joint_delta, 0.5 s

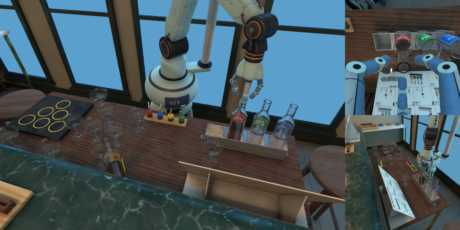R joints -22 12 98 -4 62 -6, 431 171 261, 1 0 -100, 87 49 1, 50, tips 0 -33 147, 28 16 147, -28 16 147. Torso joints 273. Base. Camera 1004 -227 714, -75 16 -64, 21 98 -1

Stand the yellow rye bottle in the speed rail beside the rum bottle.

R630457462524574435501t500500500i500500500m500500500
